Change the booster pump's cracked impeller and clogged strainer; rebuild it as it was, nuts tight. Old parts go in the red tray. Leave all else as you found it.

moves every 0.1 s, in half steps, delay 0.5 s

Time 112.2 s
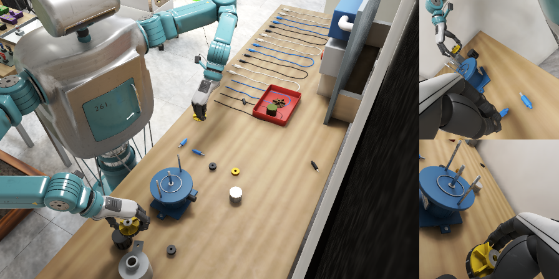C548 R435705357500600500600500508050t516514624i521578625m504579625e340652357 L483702459500600501543499591000t515457624i521448626m504448625e505648552

L465452392497424499500t501497499i499503499
L458456391497426499500
R500500500 L449464392499430498500
L443480394499436498500e408466345
L440496401499444498500e404484364
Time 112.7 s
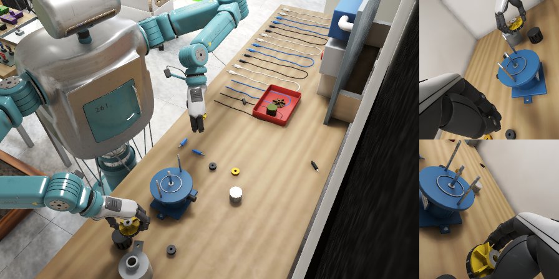C548 R435705357500600500600500508050t515514624i521578625m504579626e340652356 L478690432500600502479498598000t515457624i522448626m504449625e512632521

L449516421499456498500e417504394
L461532444497468499500e435518423
L480534470497480499500i500503499
L492526491499490498500
L498514501
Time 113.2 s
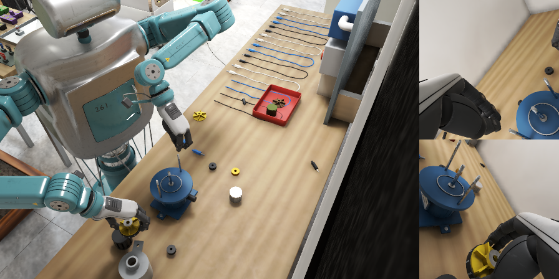C548 R435705357500600500600500508050t515514624i521578625m504579626e340652357 L466681404500600501426499567000t515457624i521447626m504449625e497619479

L500504500500500500500
hold
Lt500497499
hold
hold
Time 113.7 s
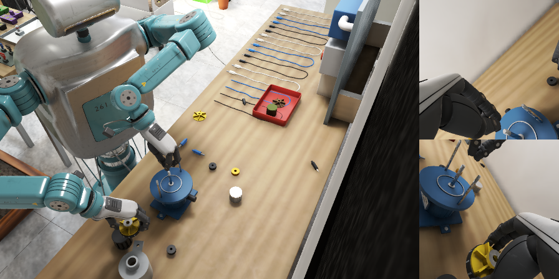C548 R435705357500600500600500508050t515514624i521578625m504579626e340652357 L459687394501600501413500549000t515457624i521447626m504449625e482622461

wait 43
Lt501496499
hold
hold
Lt501497499
hold
hold
hold
hold
hold
hold
hold
hold
L520492523500512500500
L538484547500522500500t500500499i500500499m500497500
L545480561498530501500t500509500i500492500m500491500
L544486564500536500500t500516500i501486500m500486500
L547504572500544500500t500515500i500486500m500487500e570504603
L551524581501552502500e572518620
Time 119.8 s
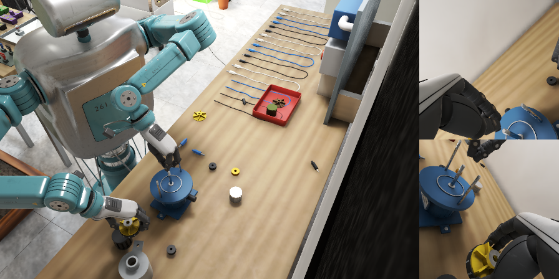C548 R435705357500600500600500508050t515514624i521578625m504579626e340652357 L459687394500600500413500549000t515457624i521447626m504449625e482622461

L551540596501564502500t501504500i499497500
L548550607500574500500
L542552611500578500500
Re500502500 L537550612503580501500e512552669
Rt502517497 L529546603503574501500e491538647
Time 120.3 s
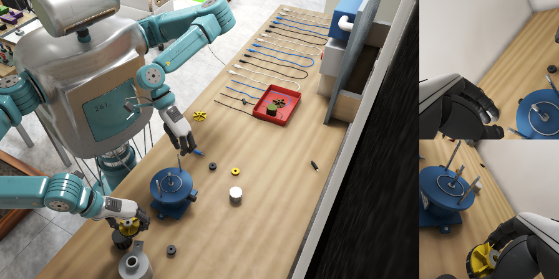C548 R435705357500600500600500508050t515514624i521578625m504579626e340652357 L470685409501600500431501572019t515470624i522435626m504436625e499621482

L521540594500568500500
L516538590500564500500
L511540593500566500500
L508542600502566499500
L502546609502568499500
